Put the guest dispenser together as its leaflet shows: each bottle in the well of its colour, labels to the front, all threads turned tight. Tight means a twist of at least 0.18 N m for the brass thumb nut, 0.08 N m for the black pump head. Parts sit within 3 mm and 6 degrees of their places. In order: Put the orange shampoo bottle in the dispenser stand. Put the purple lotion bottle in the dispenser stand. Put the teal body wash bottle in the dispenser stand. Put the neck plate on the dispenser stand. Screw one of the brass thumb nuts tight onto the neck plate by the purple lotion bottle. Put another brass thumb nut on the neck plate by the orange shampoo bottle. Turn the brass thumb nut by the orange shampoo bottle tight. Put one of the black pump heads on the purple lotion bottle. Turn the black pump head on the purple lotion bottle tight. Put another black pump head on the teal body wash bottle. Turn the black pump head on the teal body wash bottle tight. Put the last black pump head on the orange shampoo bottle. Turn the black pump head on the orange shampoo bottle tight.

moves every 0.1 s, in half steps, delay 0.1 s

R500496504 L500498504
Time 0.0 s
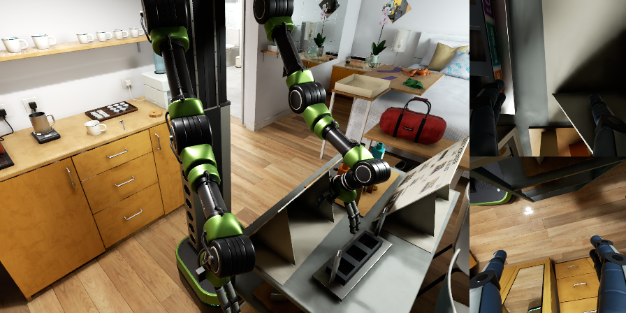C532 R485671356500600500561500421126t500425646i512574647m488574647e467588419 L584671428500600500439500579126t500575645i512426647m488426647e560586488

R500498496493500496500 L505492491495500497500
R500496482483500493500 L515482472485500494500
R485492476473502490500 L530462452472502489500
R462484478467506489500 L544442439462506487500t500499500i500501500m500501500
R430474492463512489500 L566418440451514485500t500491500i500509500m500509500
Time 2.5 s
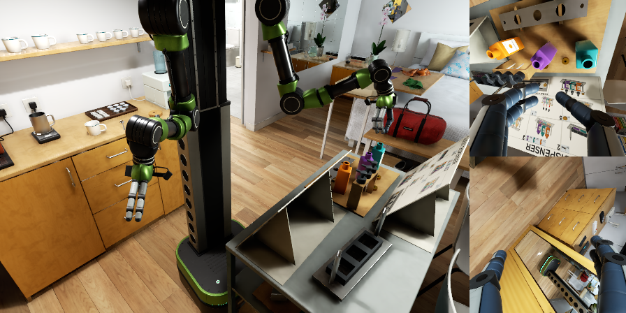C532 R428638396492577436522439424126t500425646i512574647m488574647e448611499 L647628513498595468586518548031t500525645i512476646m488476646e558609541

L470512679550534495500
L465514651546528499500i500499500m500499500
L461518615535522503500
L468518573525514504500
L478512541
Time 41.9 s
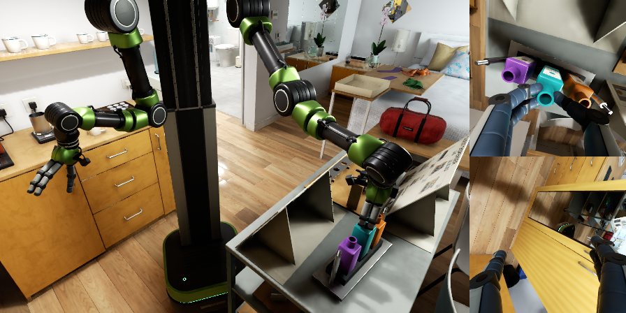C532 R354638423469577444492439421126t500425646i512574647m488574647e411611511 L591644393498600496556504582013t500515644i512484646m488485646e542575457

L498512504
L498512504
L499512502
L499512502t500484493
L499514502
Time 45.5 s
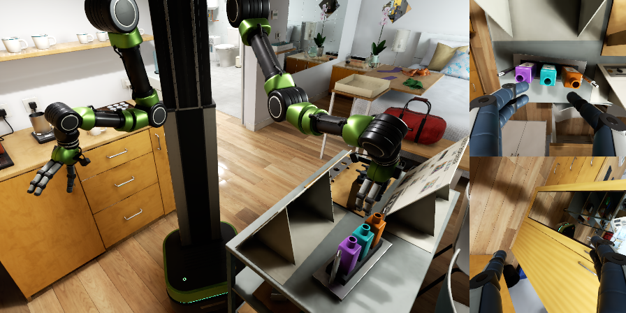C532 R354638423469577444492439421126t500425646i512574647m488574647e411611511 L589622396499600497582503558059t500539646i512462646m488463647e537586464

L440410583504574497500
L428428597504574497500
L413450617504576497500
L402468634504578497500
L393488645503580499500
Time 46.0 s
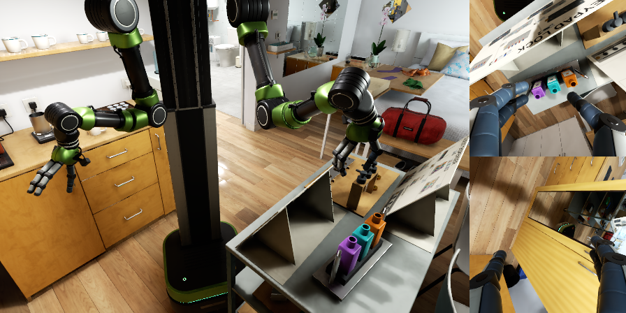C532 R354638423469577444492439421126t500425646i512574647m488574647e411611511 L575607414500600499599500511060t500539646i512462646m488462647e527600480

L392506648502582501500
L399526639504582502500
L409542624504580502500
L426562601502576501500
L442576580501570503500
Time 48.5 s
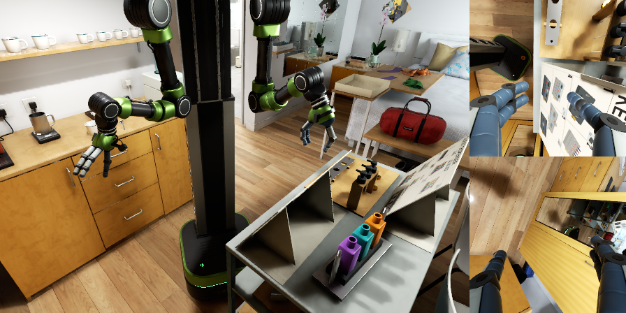C532 R380638450469577444492439421126t500425646i512574647m488574647e441611540 L576625477499600501570501428060t500539646i512462646m488462647e535613558

B467558500
B468557500
B470553499
B473548499
B476542500
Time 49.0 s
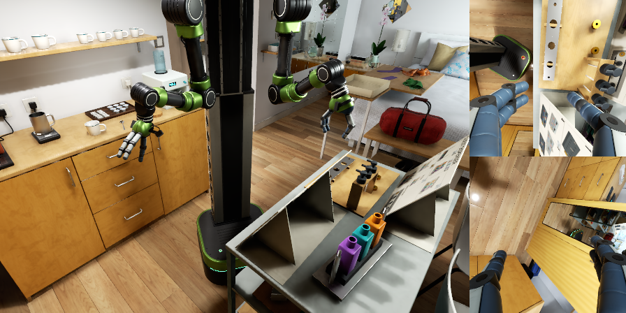C532 R405638475469577444492439421126t500425646i512574647m488574647e464611565 L601625502499600501570501428060t500539646i512462646m488462647e559613582

B480535500
B485527500
B490518500
B495508500
hold
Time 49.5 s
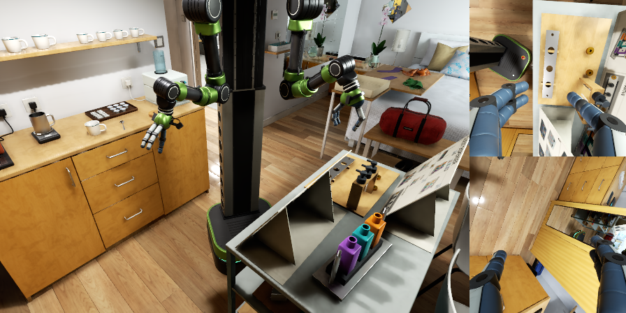C532 R417638488469577444492439421126t500425646i512574647m488574647e475611575 L613625514499600501570501428060t500539646i512462646m488462647e569613593

hold
L495522497 B500500500
L500550500
L503580499
L502600496500498500500
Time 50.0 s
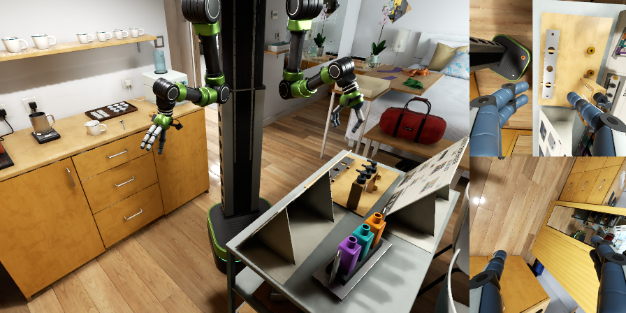C532 R416638487469577444491439421126t500425646i512574647m488574647e475611575 L612629513499600501570501428060t500539646i512462646m488462647e568613595

L499612493
L496618491
L496620495
L498616499
L499602502
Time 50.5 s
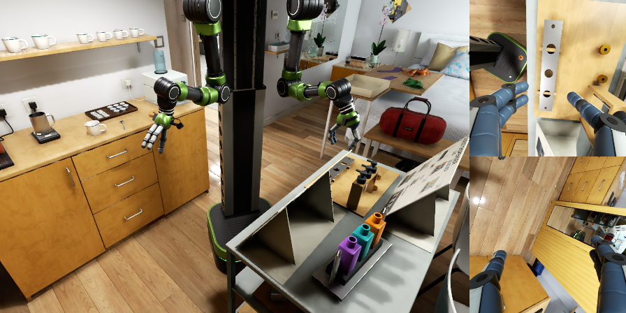C532 R417638487469577444492439421126t500425646i512574647m488574647e475611575 L612652512499600502570502429060t500539646i512462646m488462647e566612601

L500582504
L500554504
hold
hold
hold
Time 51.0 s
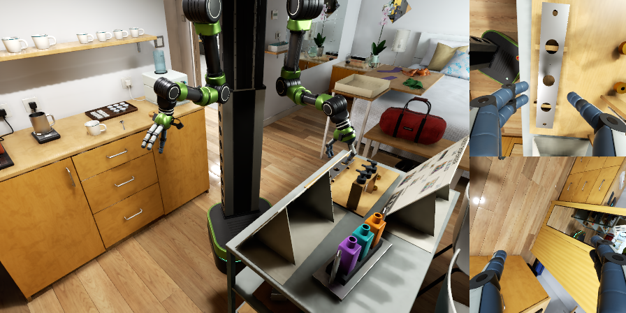C532 R417638487469577444492439421126t500425646i512574647m488574647e475611575 L612665512499600502570502429060t500539646i512462646m488462647e565612602

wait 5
L500500500
hold
hold
hold
L502518501
L504536502499498502500
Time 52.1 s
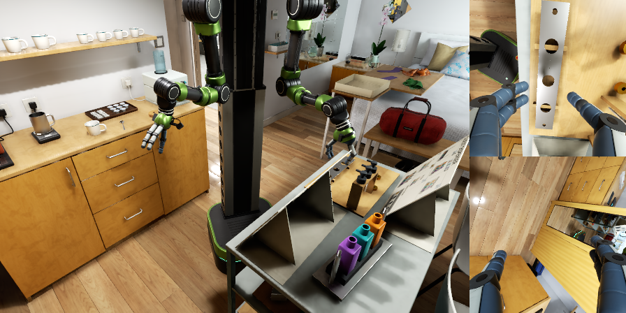C532 R417638487469577444492439421126t500425646i512574647m488574647e475611575 L612665512499600501570501429060t500539646i512462646m488462647e565612602

L504554505
L503562504t500496500i500504500m500504500
L501562503t500492500i500507500m500507500
L501556503t500492499i500506500m500506499
L501540503498500499500t500497500i500502500m500503500
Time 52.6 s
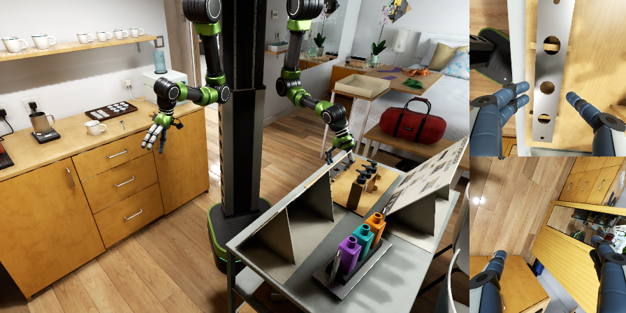C532 R417638487469577444492439421126t500425646i512574647m488574647e475611575 L613676512498600501571502429051t500534646i512466646m488466647e565612601

Lt500495500i500505500m500505500
Lt500498500i500502500m500501500
Lt500487497i500510498m500510498
L499500502t500477492i500518495m500518495
Lt500474490i500521494m500521494
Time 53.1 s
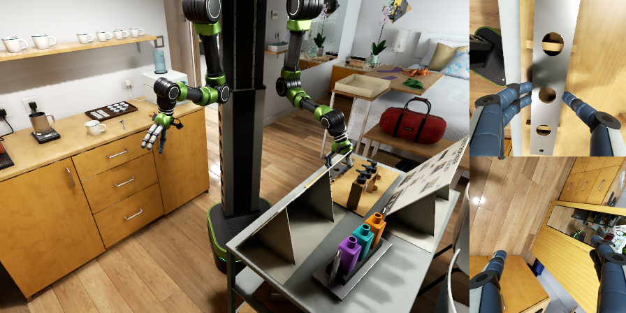C532 R417638487469577444492439421126t500425646i512574647m488574647e475611575 L613680512499600501571501429043t500529645i512470646m488470646e565612601

Lt500476492i500519495m500520495
Li500520495m500521495
Lm500520495
Lt500478493
L499494502i500519495
L499474502m500519495
L500444500
L500402500500498500500
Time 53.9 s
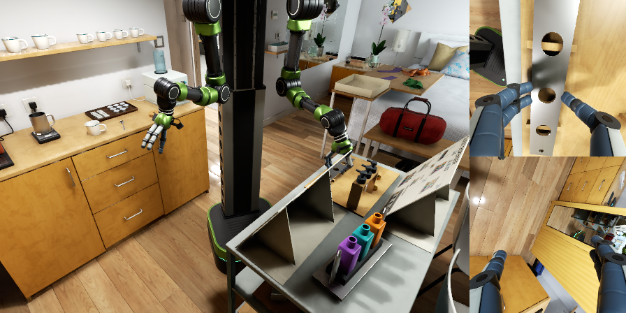C532 R417638487469577444492439421126t500425646i512574647m488574647e475611575 L613678512499600501571501429042t500529644i512470646m488470646e565612602

L500368500500496500500
L502346496498494499500
L506342492499494497500
L512350482501494498500
L519364472500494500500
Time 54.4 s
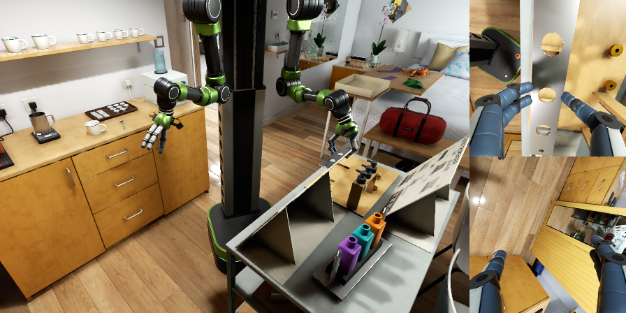C532 R417638487469577444492439421126t500425646i512574647m488574647e475611575 L613652511500600500573500432042t500529644i512470646m488470646e566612599

L530380457500492500500t500479493
L539396444500492500500
L547414428500492500500
L557430415500492500500
L566448397502492501500
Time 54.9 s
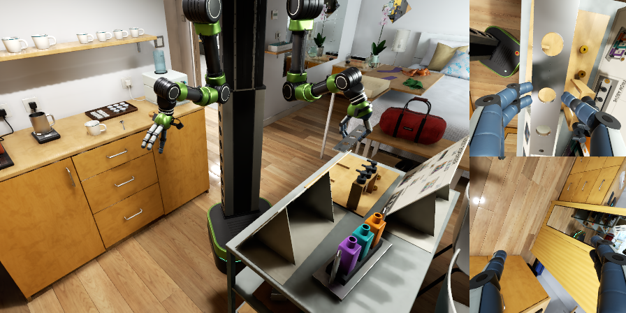C532 R417638487469577444492439421126t500425646i512574647m488574647e475611575 L620631500500600500576500435042t500529644i512470646m488470646e575612580

L577464380502492501500
L587480367500492500500
L591490363500492500500
L591502363500492500500
L586508369498492499500
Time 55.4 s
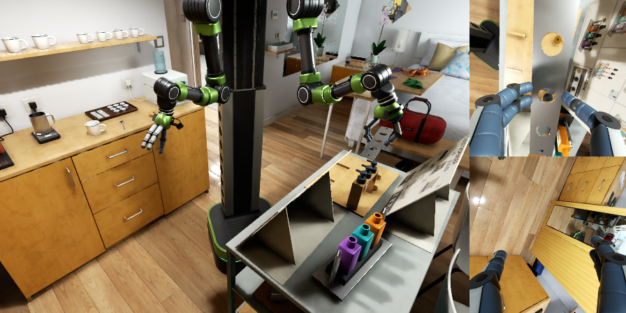C532 R417638487469577444492439421126t500425646i512574647m488574647e475611575 L636626475499600501580502440042t500529644i512470646m488470646e589604553

L570518394498494499500
L549524424
L529520459
hold
hold
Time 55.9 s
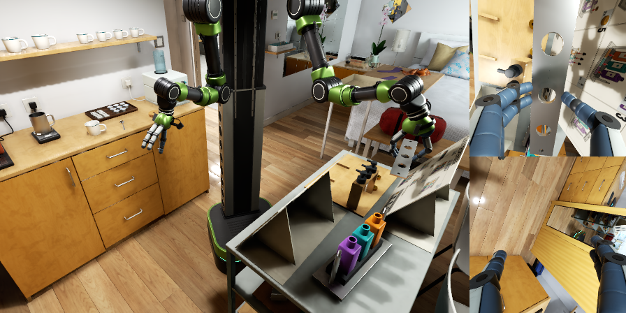C532 R417638487469577444492439421126t500425646i512574647m488574647e475611575 L648630458498600502582502442042t500529644i512470646m488470646e596596541

hold
L499500502
hold
B501499499
B505493490
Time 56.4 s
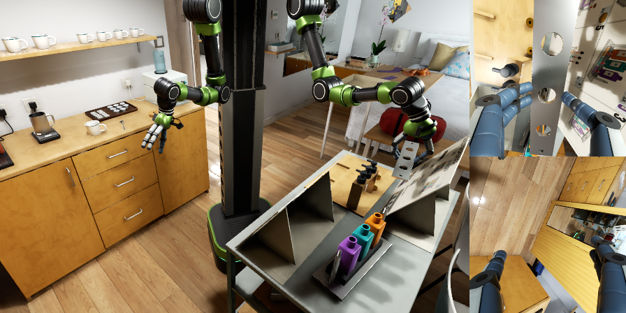C532 R417638487469577444492439421126t500425646i512574647m488574647e475611575 L648630457499600501582501442042t500529644i512470646m488470646e596596541

B513482473
B521470455
B527461444
B529458440
B527461444
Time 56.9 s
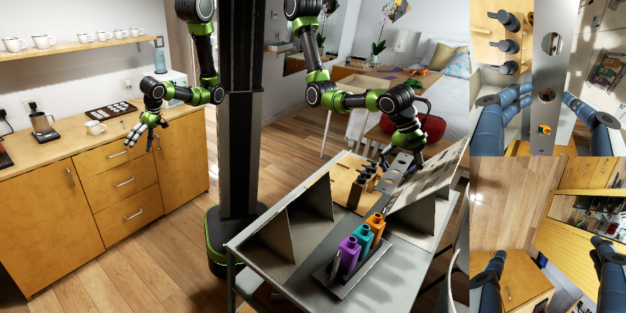C532 R392638490461577449481439423126t500425646i512574647m488574647e459611566 L617630427499600501573501431042t500529644i512470646m488470646e573596513

B521469455
B513481472
hold
hold
hold
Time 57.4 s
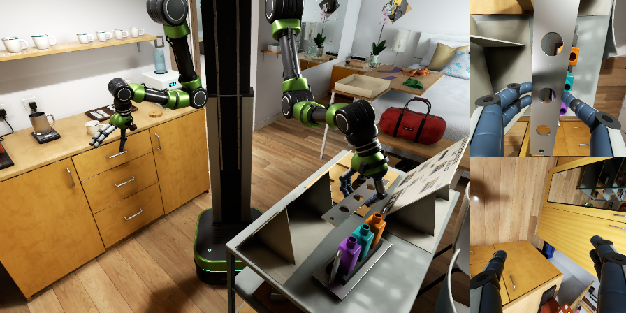C532 R371638493456577454471439426126t500425646i512574647m488574647e451611564 L587630405500600501564501423042t500529644i512470646m488470646e559597500

hold
hold
hold
hold
hold
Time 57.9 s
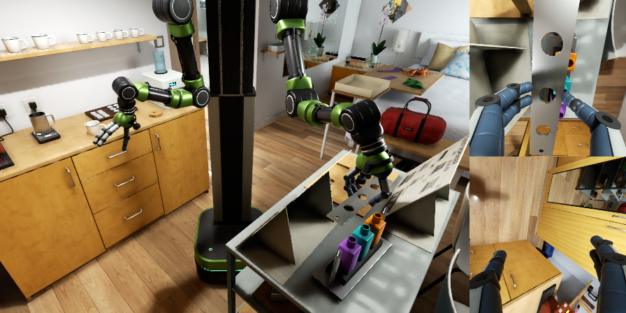C532 R372638493456577454472439426126t500425646i512574647m488574647e450611563 L588631405499600501564501423042t500529644i512470646m488470646e559596500

hold
hold
hold
hold
hold
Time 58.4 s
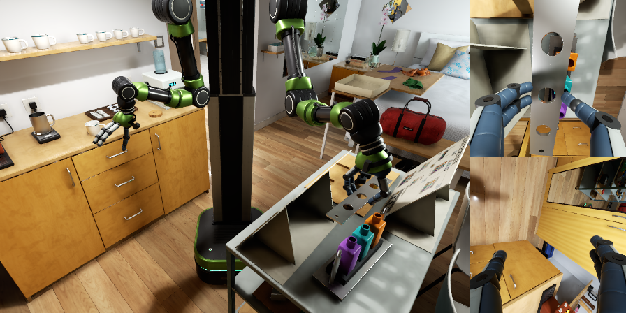C532 R373638494456577454472439426126t500425646i512574647m488574647e451611563 L589630406499600501564501424042t500529644i512470646m488470646e559596500

L501496478
L506498458498500499500
L509504444
L509516444
L508534455
